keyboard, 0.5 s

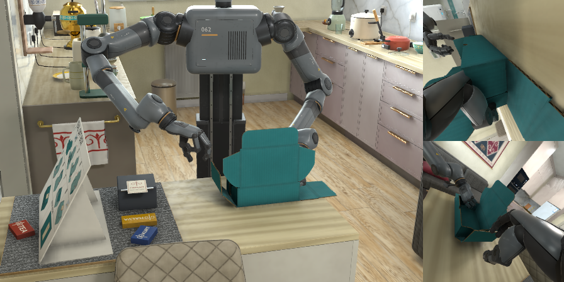R -43 660 1674, 27 96 -10, 88 -29 -37, 43, tips 17 17 124, 26 76 124, 6 76 124, -13 40 67. L 276 773 1673, 21 48 -85, 97 -1 23, 0, tips 14 -32 108, 24 -47 106, 6 -45 63, -14 -43 56. Base. Camera 1686, 0 34 94, 100 0 0

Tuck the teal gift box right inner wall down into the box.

R> a20 f31 s23 q4
